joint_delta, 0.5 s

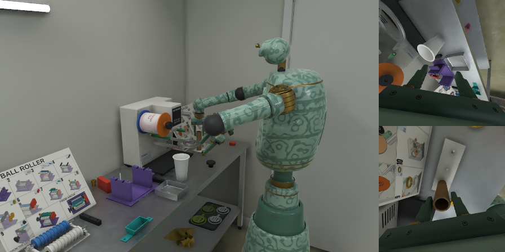R joints 70 45 -79 65 104 -91 -58, 544 -375 889, 1 0 -100, -97 -26 -1, 44. L joints 80 37 -103 136 64 -113 -6, 408 119 988, 64 -1 -77, -43 83 -36, 66. Torso joints 386. Base. Camera 120 1532 1520, 24 -93 -28, -97 -25 -1

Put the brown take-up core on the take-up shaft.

R500499498504495500506496 B500500500
